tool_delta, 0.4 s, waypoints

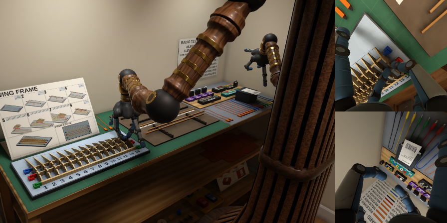R 609 475 1873, -1 77 64, -94 22 -27, 37, tips 0 -29 163, 146 0 157, 0 28 163, -146 0 158. L -163 661 1200, -3 100 -3, 75 4 66, 8, tips 0 14 178, 136 0 165, 0 -14 179, -135 0 166. Base. Camera 1483, 2 40 92, 100 -5 0

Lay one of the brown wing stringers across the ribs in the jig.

R500500500500500500501i500500500m500500500r500500500 L500516470500500500501t500501500i509500493m500500500r489500492 B500500500
